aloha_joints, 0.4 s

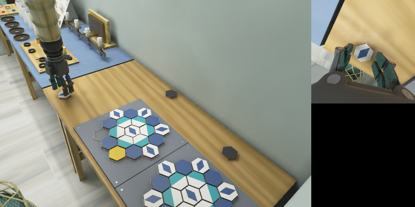R joints 134 3 39 116 -50 -39 57, 592 68 848, 0 1 -100, 25 -97 -1, 64. Torso joints 547. Base. Camera 304 -825 1488, 55 54 -64, 74 -67 6
[2.343, 0.058, 0.689, 2.017, -0.881, -0.676, 0.996, 0.57, 0.547, 0.000, 0.000, 0.000]

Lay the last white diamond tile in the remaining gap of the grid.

[2.329, 0.041, 0.670, 2.018, -0.892, -0.647, 1.004, 0.57, 0.547, 0.000, 0.000, 0.000]
